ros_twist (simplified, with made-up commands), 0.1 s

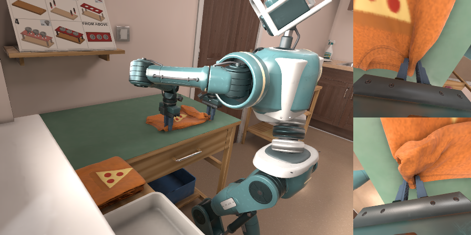R 415 -111 14, 1 0 -100, 100 2 1, 19. L 433 179 16, 0 1 -100, -100 0 0, 20. Base. Camera -373 836 516, 69 -61 -39, -64 -77 7

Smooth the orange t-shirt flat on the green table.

right_twist: {linear: {x: 0.000, y: 0.000, z: 0.000}, angular: {x: 0.02, y: 0.02, z: 0.00}}
right_gripper: {position: 0.018}
left_twist: {linear: {x: 0.000, y: 0.000, z: 0.000}, angular: {x: 0.00, y: 0.00, z: 0.00}}
left_gripper: {position: 0.020}
cmd_vel: {linear: {x: 0.000, y: 0.000}, angular: {z: 0.00}}
